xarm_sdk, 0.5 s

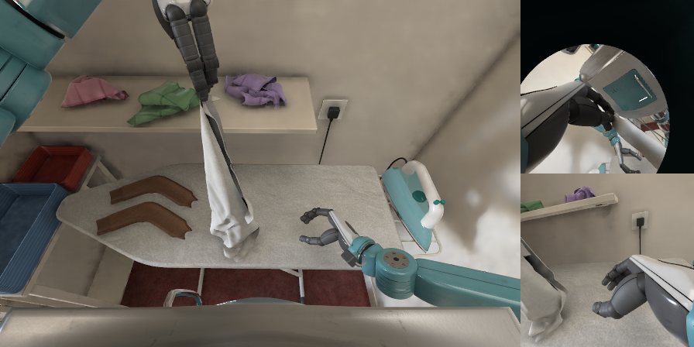R 326 -118 1002, 15 75 -64, 98 -20 0, 37, tips 15 21 125, 21 73 126, 4 73 125. L 354 73 1404, -26 -14 -95, 84 45 -30, 0, tips 15 -52 123, 21 -63 126, 5 -39 120. Base. Head 0 54. Camera 91 0 1577, 58 0 -81, 0 -100 0
right.set_servo_cartesian([325.6, -118.4, 1001.6, -179.8, -50.0, 78.2])
right.set_gripper_position(327)
right.move_thumb(14.8, 20.9, 124.6)
right.move_index(21.1, 72.8, 125.6)
right.move_middle(3.9, 72.9, 125.2)
left.set_servo_cartesian([353.5, 73.1, 1403.6, -162.7, 0.1, 117.8])
left.set_gripper_position(0)
left.move_thumb(15.2, -52.4, 122.6)
left.move_index(21.2, -62.9, 125.9)
left.move_middle(5.0, -39.0, 120.5)
base.move(0.0, 0.0, 0.0)
head.move(-0.1, 54.4)

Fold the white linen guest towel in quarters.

right.set_servo_cartesian([325.6, -118.3, 1001.9, -179.8, -50.0, 78.2])
right.set_gripper_position(326)
right.move_thumb(15.0, 21.3, 124.6)
right.move_index(21.1, 72.3, 125.6)
right.move_middle(3.9, 72.4, 125.2)
left.set_servo_cartesian([353.5, 73.1, 1403.7, -162.7, 0.1, 117.8])
left.move_thumb(19.0, -77.1, 109.5)
left.move_index(19.8, -39.8, 116.5)
left.move_middle(5.0, -37.1, 119.4)
base.move(0.0, 0.2, 0.0)
